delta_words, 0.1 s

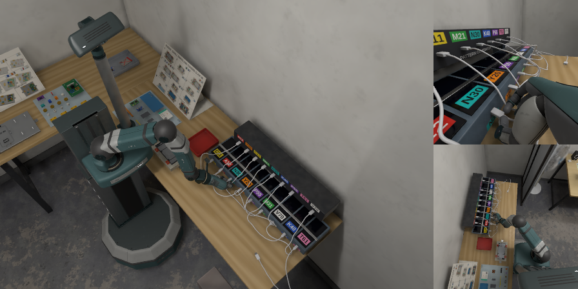R 14 1676 924, 49 73 48, 70 1 -71, 1, tips 17 34 107, 18 56 108, 7 44 65. Base. Camera 1703, -2 82 57, 100 3 0

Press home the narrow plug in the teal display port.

R right 5 down 1 away 4 tipaway 0 close 1t503516491i504484491m500500500 B500500500
